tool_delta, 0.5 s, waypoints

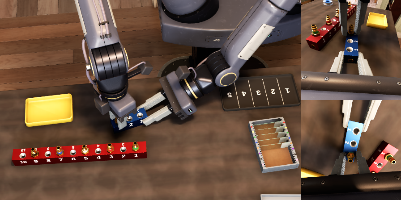R -113 1029 665, 0 100 1, 60 1 -80, 25. L -47 1056 694, -86 41 -31, -34 0 94, 30. Camera 1074, -3 82 57, 100 3 0

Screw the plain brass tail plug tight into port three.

R499500500500500475475 L500500500500500500470
